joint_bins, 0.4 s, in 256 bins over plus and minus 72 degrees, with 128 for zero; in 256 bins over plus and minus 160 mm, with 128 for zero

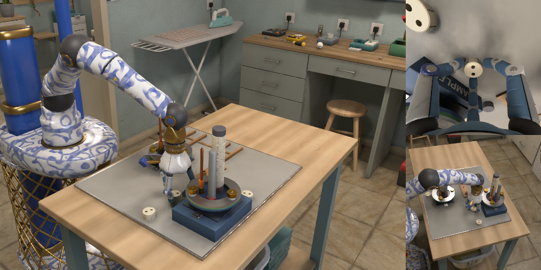R joints 20 45 32 86 -27 58 -87, 588 10 861, -1 -1 -100, -30 95 -1, 39, tips 0 -27 147, 24 14 147, -24 13 147. Torso joints 487. Base. Camera 1227 -717 1538, -53 72 -45, 80 60 1

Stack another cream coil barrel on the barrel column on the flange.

128 128 128 128 128 128 128 32 128 131 127 124 126 127 131 126 127 128 128 128 128
